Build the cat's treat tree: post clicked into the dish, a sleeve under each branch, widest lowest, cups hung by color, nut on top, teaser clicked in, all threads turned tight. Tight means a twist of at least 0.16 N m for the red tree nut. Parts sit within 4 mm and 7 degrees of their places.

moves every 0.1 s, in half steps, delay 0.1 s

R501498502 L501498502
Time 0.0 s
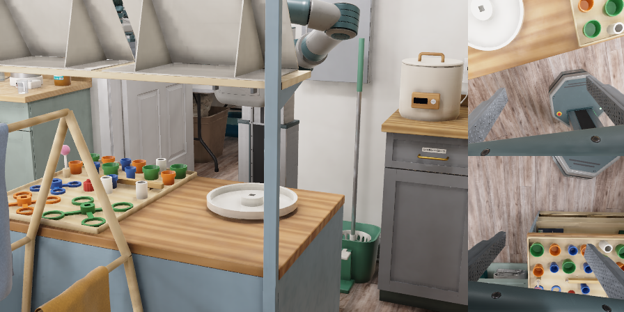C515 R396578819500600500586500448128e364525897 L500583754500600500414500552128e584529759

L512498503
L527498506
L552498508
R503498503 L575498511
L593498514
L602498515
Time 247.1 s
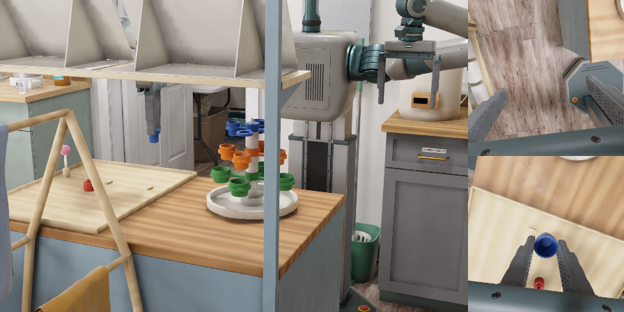C515 R445605711500600500484500401036e418536790 L618582689500600500409500542128e695543714

R600438419497464499500
R604442422500466500500
R608446427500464500500
R614452431500464500500
R619456437498464501500e588476416
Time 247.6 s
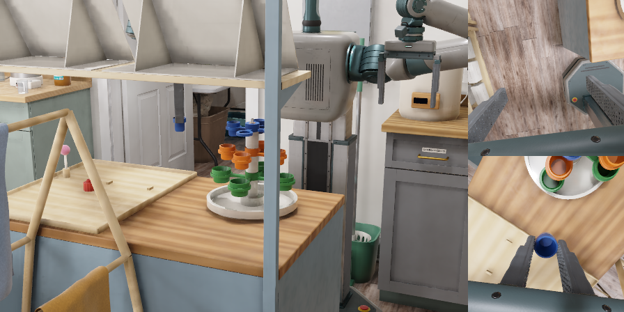C515 R464594696500600500507500400036e430532774 L619583689500600500409500542128e695543714

R621460443498464501500e592476421
R626462448497464499500
R628468453499464498500
R625474457499466498500
R617482462498468501500
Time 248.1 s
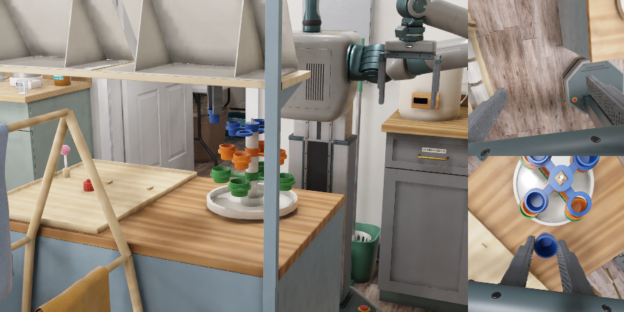C515 R492585682500600500535500406036e453527755 L619583689500600500409500542128e695543714

R589496474498476501500
R559508485498484501500
R528514494499492498500
R511514500
R501512502499498498500
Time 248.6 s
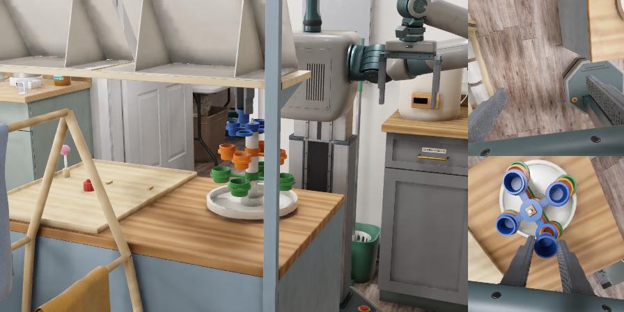C515 R507585677500600500548500412036e462527749 L619583689500600500409500542128e694543714

R500510504
hold
hold
hold
hold
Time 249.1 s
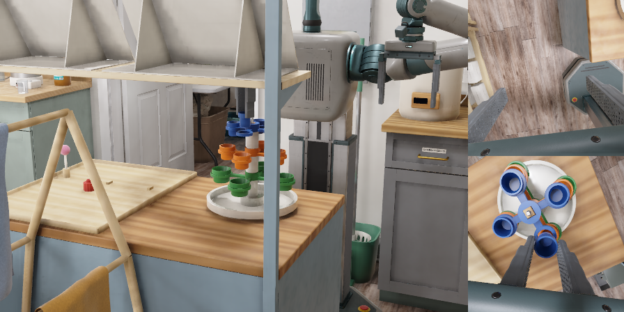C515 R508587677500600500549500413036e461529749 L619583689500600500409500542128e695543714

hold
R499498503
R497498503
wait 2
R496506506
R496516506
R497524503497500499500
R497528503
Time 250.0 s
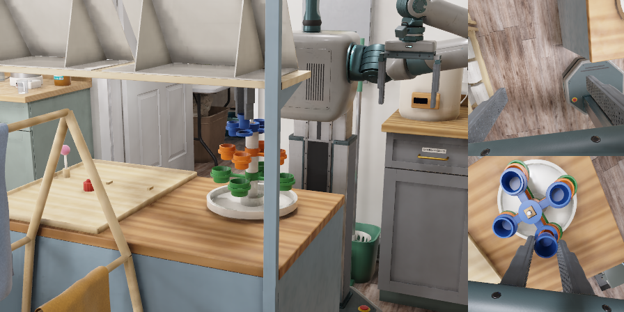C515 R507589677500600500548499413036e461529749 L619583689500600500409500542128e695543714

R499532503
R499534503
R500532504
R500528504e502512495
hold
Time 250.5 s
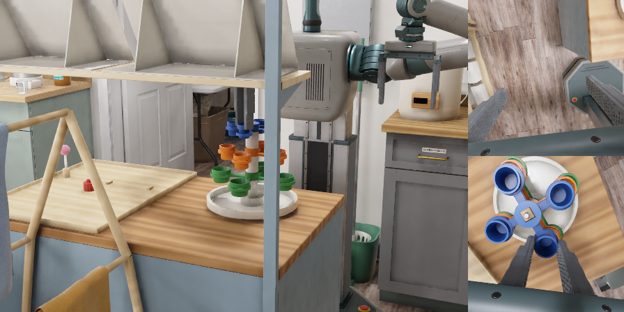C515 R507596677501600499549499413036e459533749 L619583689500600500409500542128e695543714

R499508503
hold
hold
hold
R499498503500500500510
hold
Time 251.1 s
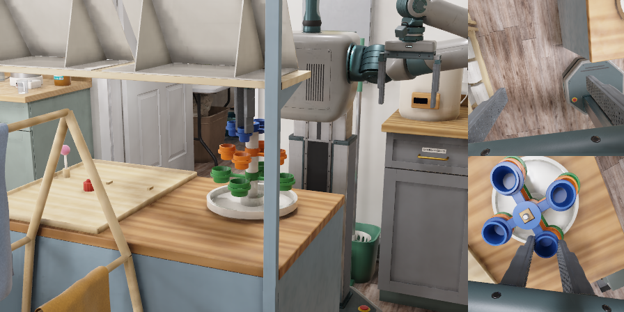C515 R507598677501600499549498413036e459533749 L619583689500600500409500542128e695543714

hold
hold
R498488505
R498470505
R484454509
R461444517
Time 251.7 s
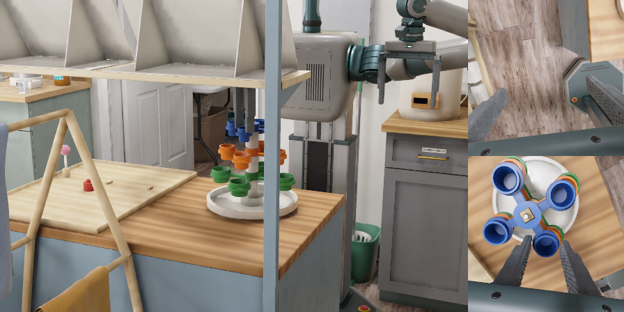C515 R507596677501600499549499413046e459532749 L619583689500600500409500542128e694543714

R430450530
R401462543
R380480550
R371496554
R369514555e417514564
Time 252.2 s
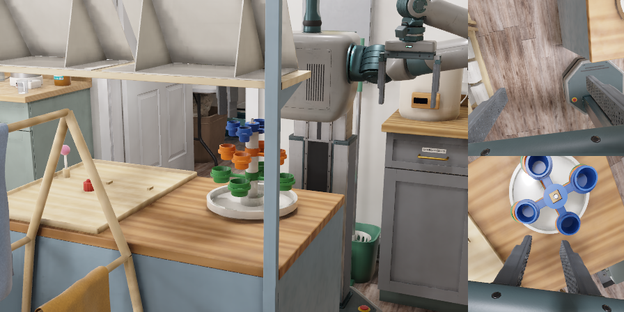C515 R490587684501600498549498413046e445529760 L619582689500600500409500542128e694543714

R371528554503500501500e421520565
R375542554
R379552553
R381560552
R382566549
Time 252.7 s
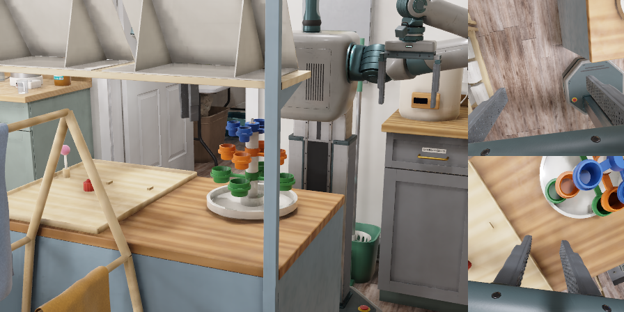C515 R464595694501600499549499413046e428535775 L619583689500600500409500542128e695543714

R384568548
R384568548e448542562
R384568548
R384568550
R386570549
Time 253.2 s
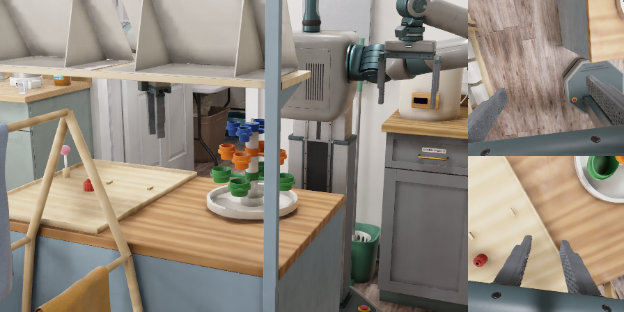C515 R442608703501600499549499413046e419543786 L619582689500600500409500542128e695543714

R384568548
R384568548
R384568548
R386568549e479532542
R385568548
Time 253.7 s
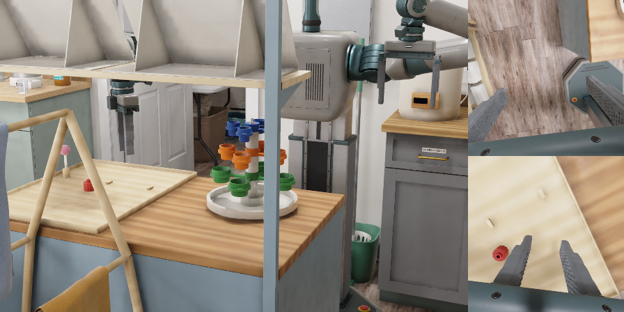C515 R418622712501600500549499413046e411552798 L618582689500600500409500542128e695543714

R387566547501500502497
R389566546
R403558542
R423546533499502503500
R449530522
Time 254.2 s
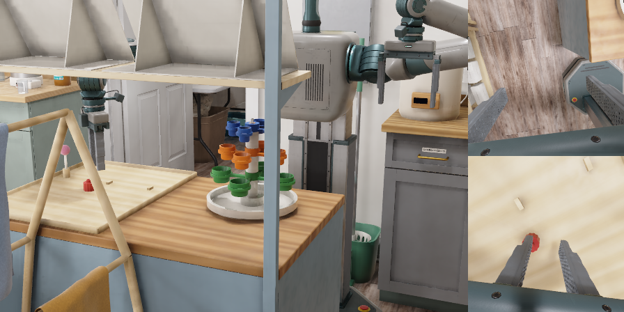C515 R393638722501600500549500413043e408560806 L618582689500600500409500542128e695543714

hold
hold
hold
hold
hold
hold
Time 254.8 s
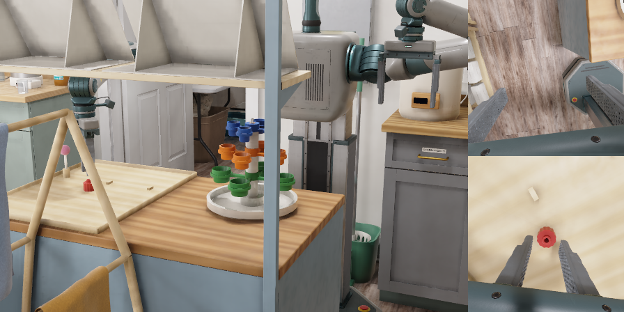C515 R388641724500600500548500412043e407561807 L618582689500600500409500542128e695543714

hold
R503498501
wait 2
R503510501
R504526500500498500500
R503542501
R503550501
R501548502
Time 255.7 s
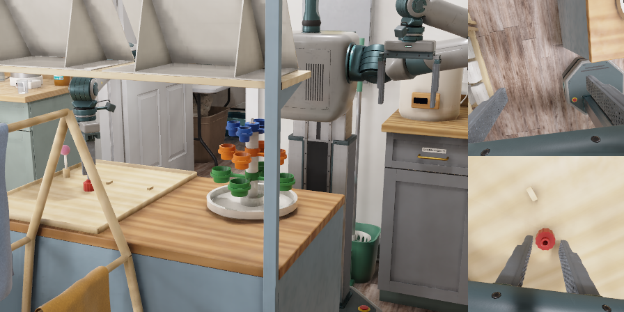C515 R389644724500600500549500413043e407563807 L618582689500600500409500542128e695543714

R501536502
R502520504
R501508502
hold
R501500502500500500460
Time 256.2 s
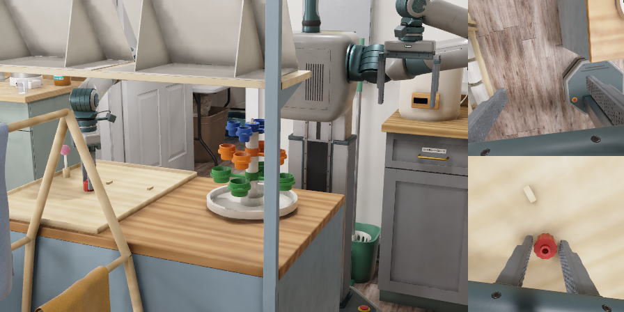C515 R389652724500600500549500413043e408566806 L618582689500600500409500542128e695543714

R501498502500500500460
R501498502500500500490
R501498502500500500490
R501498502500500500490
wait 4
R508482499500498500500
R517466495500496500500
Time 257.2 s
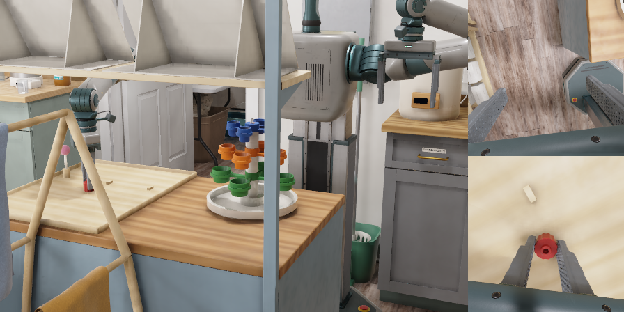C515 R389651724500600500549500413035e408566806 L618582689500600500409500542128e695543714

R545448483500488500500
R571438473500478500500e507468482
R598430464500470500500e511460471
R608424457500466500500
R614422457502464499500
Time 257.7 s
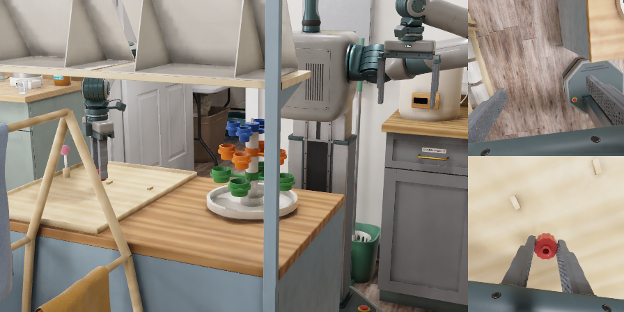C515 R403639718499600500562500421035e409559803 L618583689500600500409500542128e695544714

R616422456502464499500
R616422456502464499500
R615422454499464498500
R616422456499464498500
R615422454499464498500
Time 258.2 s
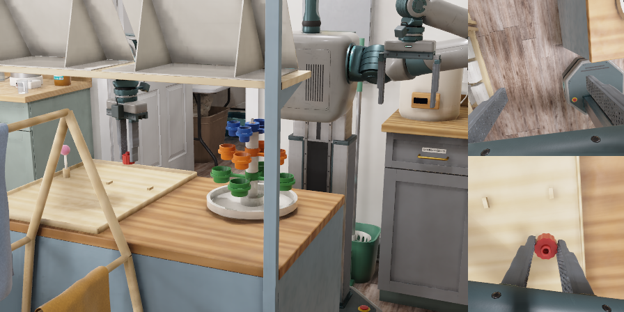C515 R425625709500600500578500438035e413553795 L618582689500600500409500542128e695544714

R615422454500464500500e544456431
R614422455500464500500e548456429
R615420454500464500500e554452429
R616422456500464500500
R617424458500464500500
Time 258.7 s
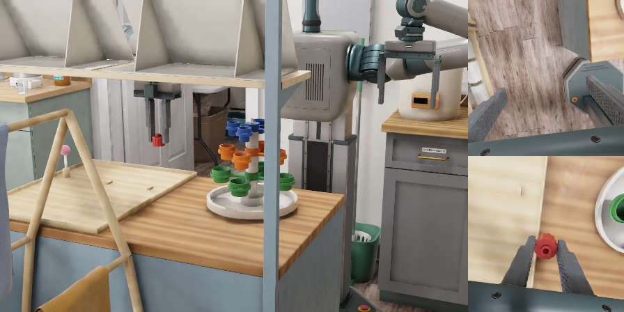C515 R451607698499600500593501462035e423542779 L619583689500600500409500542128e695543714

R618426460500464500500
R620428465499462498500
R623430471499462498500
R628434479499462498500e572462440
R632440487500462500500e576462443
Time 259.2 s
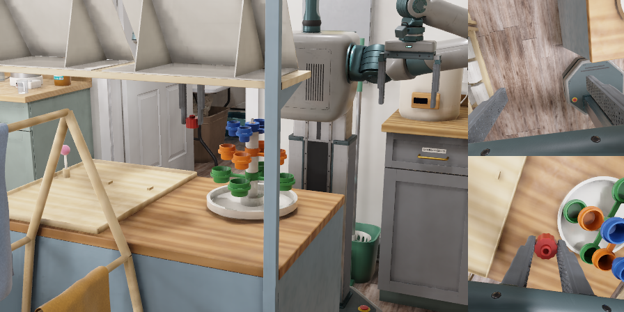C515 R476592690500600500599500489035e437534765 L619583689500600500409500542128e695543714

R635446494500462500500e578464444
R635452500500462500500
R633458505499462498500
R625468511499464498500
R597486512500472500500
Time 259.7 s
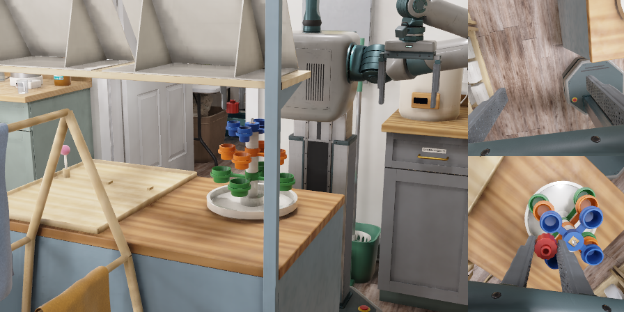C515 R502584689499600500599501513035e449529757 L619583689500600500409500542128e695543714

R566502511500482500500
R534512507
R513514505
R502512504499498498500
R499510503
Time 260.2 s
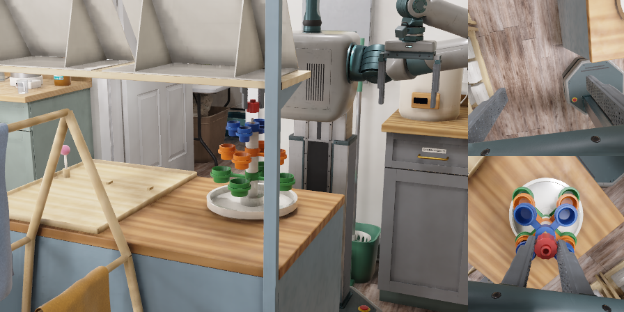C515 R513584690499600500597501524035e456528752 L619583689500600500409500542128e694543714

R499506503
hold
hold
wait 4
R496498506
hold
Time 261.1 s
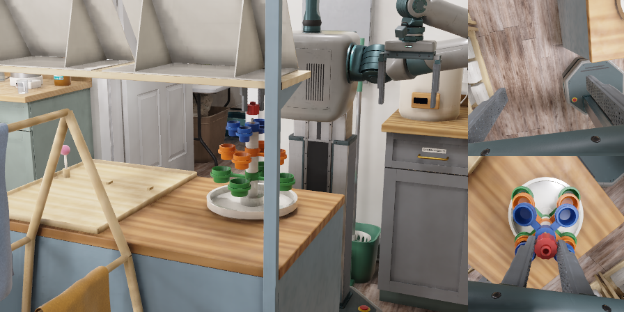C515 R513586690500600500597500524035e455529752 L619583689500600500409500542128e695543714

hold
hold
hold
R499506503
R500516500
R500522500
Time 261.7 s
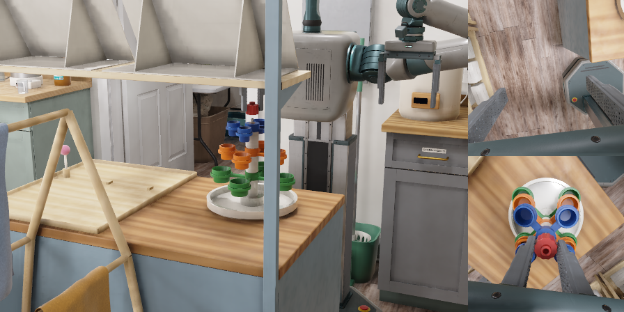C515 R513586690500600500597500524035e455529752 L619583689500600500409500542128e695543714

R499522503
R499520503
R500516504
R499510503
R499504503
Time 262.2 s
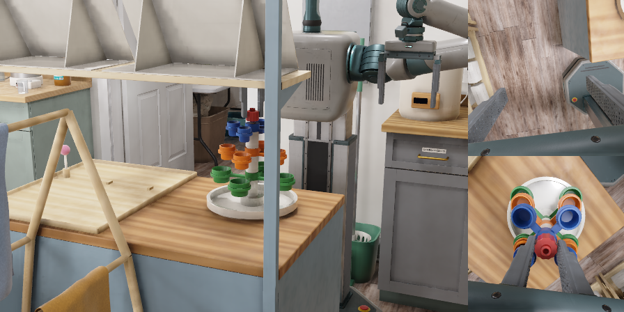C515 R513591690500600500597500524035e454532752 L619583689500600500409500542128e695543714

hold
hold
R499502503
R499500503498508501500e504494500
R499500503498546501500e505486502
R499500503498590501500
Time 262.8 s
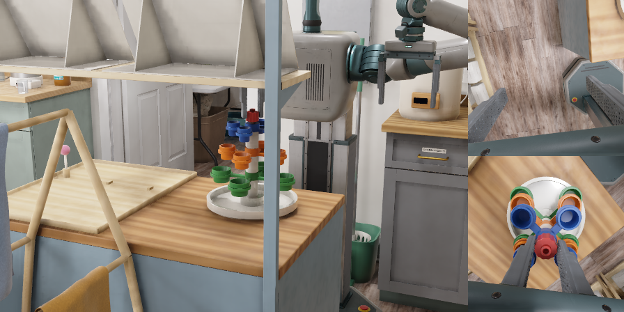C515 R513591690500600500598500518035e455531752 L619583689500600500409500542128e694543714

R499500503498622501500
R499500503500636500500e512472503
R499500503500640500500
R499500503500642500500
R499500503500642500500
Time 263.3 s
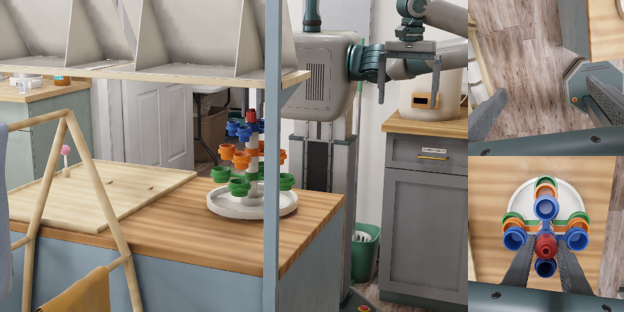C515 R513591690500600500579500439035e456526753 L619583689500600500409500542128e695543714

R499500503501642502500e519468505
R499500503501642502500
R497500503501642502500
R497500503500642500500e520464506
R497500503500642500500
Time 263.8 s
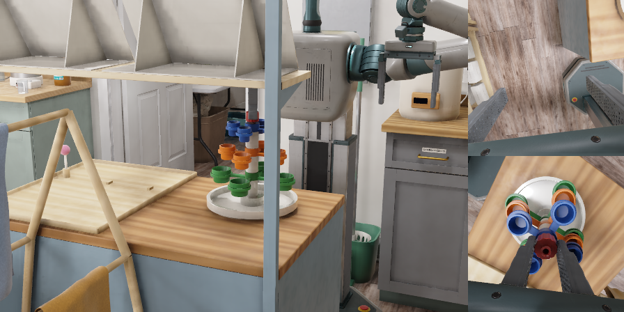C515 R513591690500600500480500402035e459518756 L619583689500600500409500542128e695543714

R497500503500642500500
R497500503500642500500e527464508
R497500503500642500500
R500500504500642500500
R500500504500640500500
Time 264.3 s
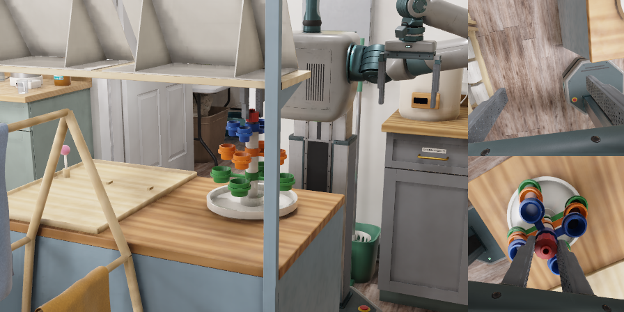C515 R513591690500600501410500457035e463511758 L619583689500600500409500542128e694543714

R500500504500640500500e536460508
R500500504500642500500
R500500504500642500500
R500500504500642500500
R500500504500642500500e552460508
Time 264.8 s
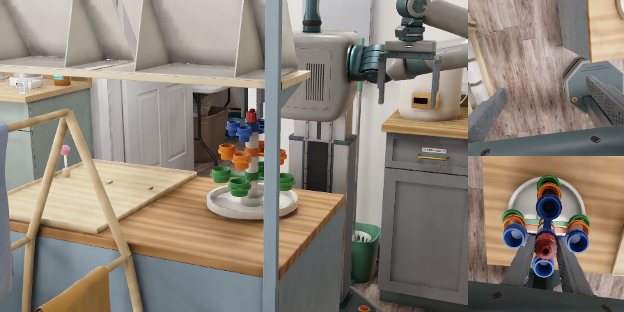C515 R513591690500600500422500563035e471501761 L619583689500600500409500542128e694543714

R500500504500642500500
R500500504500642500500
R500500504500642500500
R500500504500634500500
R500500504500596500500
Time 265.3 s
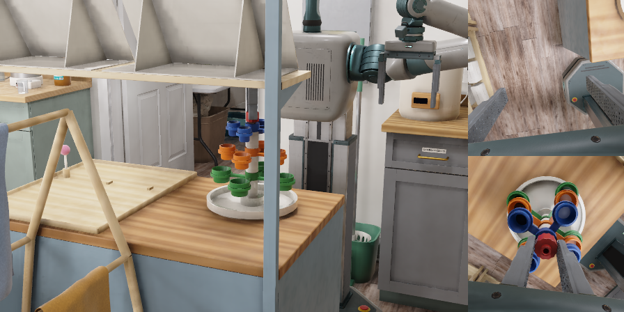C515 R512591690500600500512500599035e482492764 L619583689500600500409500542128e694543714

R502500504500552500500
hold
hold
hold
hold
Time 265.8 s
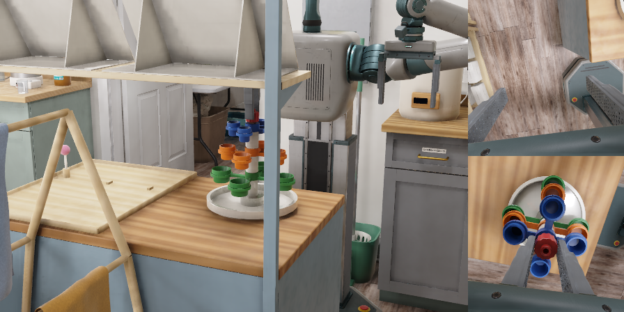C515 R512591690500600500535500594035e485490765 L618583689500600500409500542128e694543714

R499500503500498500511
hold
hold
hold
R500498504500476500500e476518491
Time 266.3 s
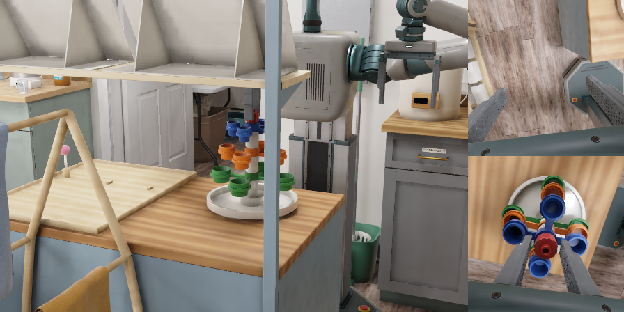C515 R513591690500600500534500594046e485490764 L619583689500600500409500542128e694543714

R500498504500434500500e426552480
R499498503500396500500e400576471
R496498502499376498500
R496498500499368498500
R499498503499366498500
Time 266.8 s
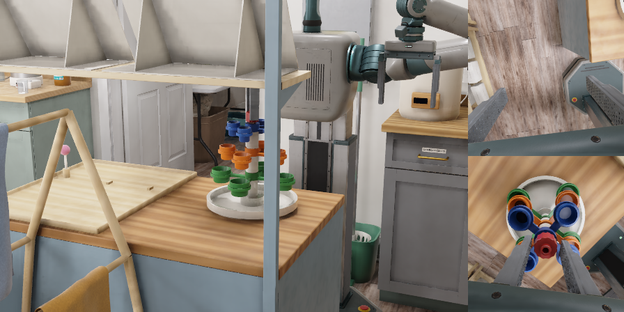C515 R512591690501600500468500595046e470501761 L618582689500600500409500542128e694543714

R502498504500364500500
R500498504500364500500
R499498503500364500500
R496500502500364500500e478544484
R497500503500364500500
